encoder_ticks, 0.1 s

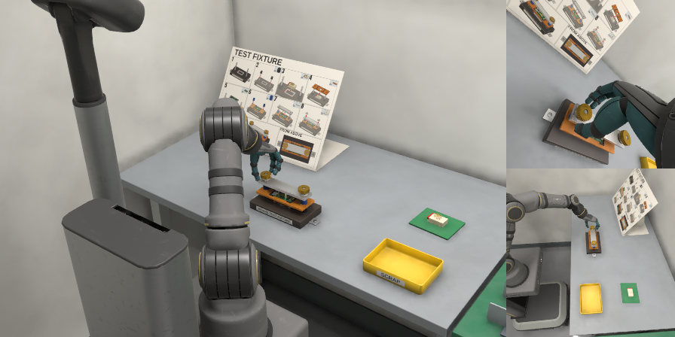R joints -38 31 1 89 -44 45 82, 514 270 96, 0 0 -100, 97 -25 0, 39, tips 12 13 104, 20 65 105, 5 65 105. Torso joints 462. Base. Camera -611 -636 952, 66 56 -50, 62 -78 -5
1612,2397,2059,3066,1547,2558,2975,39,12,13,104,20,65,105,5,65,105,462,0,0,2048

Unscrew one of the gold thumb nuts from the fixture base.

1611,2401,2056,3068,1543,2552,2980,39,12,13,104,20,66,105,5,65,105,462,0,0,2048
